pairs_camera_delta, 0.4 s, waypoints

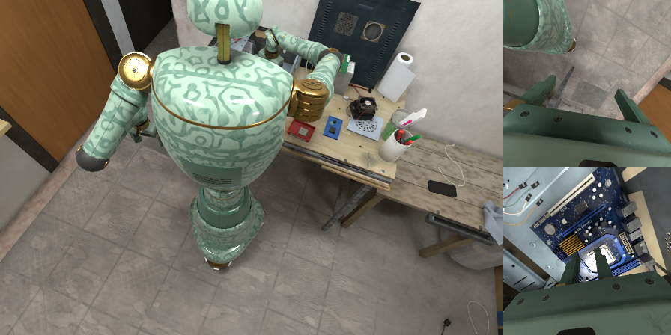R 78 -444 1359, -8 49 87, 76 59 -26, 27. L -469 -120 1286, -6 49 87, -99 -16 2, 110. Base. Camera 1934, 8 -48 -87

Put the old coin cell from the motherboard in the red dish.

R: position x=-7 y=-34 z=+20 rotation rx=-2.3 ry=+16.4 rz=+29.2 | base forward=+0 left=+0 turn_left=+0.0
